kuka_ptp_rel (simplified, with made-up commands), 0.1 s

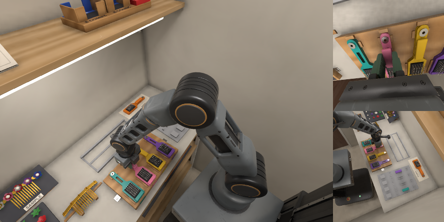R joints -27 31 113 0 35 18, 432 191 68, 1 0 -100, 17 -99 0, 20. Torso joints 493. Base. Camera 89 321 759, 47 -49 -73, -71 -70 1

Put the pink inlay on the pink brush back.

PTP_REL {A1 -0.01, A2 0.24, A3 0.10, A4 0.00, A5 -0.33, A6 0.01}
GRIP(0.0)
